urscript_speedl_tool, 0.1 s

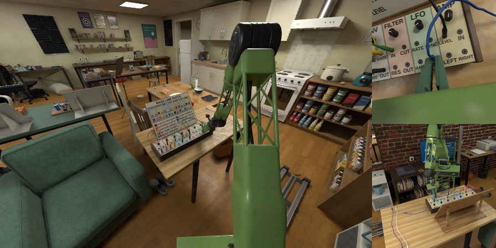R 140 630 802, -34 82 46, 80 0 59, 9. Base. Head -2 35. Camera 1493, 0 57 82, 100 0 0

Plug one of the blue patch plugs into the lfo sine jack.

speedl(in_tool([-0.005, 0.008, -0.003, 0.00, 0.00, 0.00]), a=5)
rq_move(197)
set_base([0.000, 0.000, 0.00])
set_head([0.00, 0.00])
